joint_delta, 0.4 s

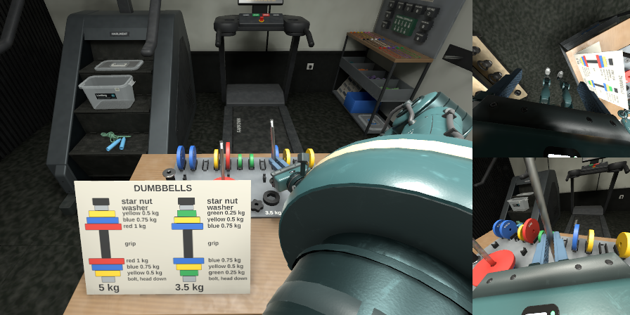R joints 14 86 -78 95 -55 -63 -29, 384 -600 157, 89 -44 -14, -43 -90 10, 11. L joints 126 23 -115 62 123 -97 34, 547 179 496, 0 0 -100, 0 -100 0, 110. Torso joints 497. Base. Head -49 39. Camera 86 -65 657, 51 -59 -63, -75 -66 0

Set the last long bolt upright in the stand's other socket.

R409453549528478346523489 L500501500502500501500500 T501 B500500500
